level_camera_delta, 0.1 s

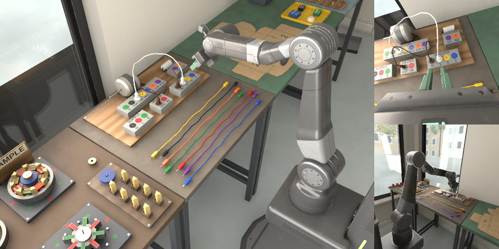R 9 850 1184, -48 80 35, 68 10 72, 19. Base. Camera 1839, -2 71 71, 100 3 0

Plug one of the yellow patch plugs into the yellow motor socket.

R497481470485510498500 B500500500
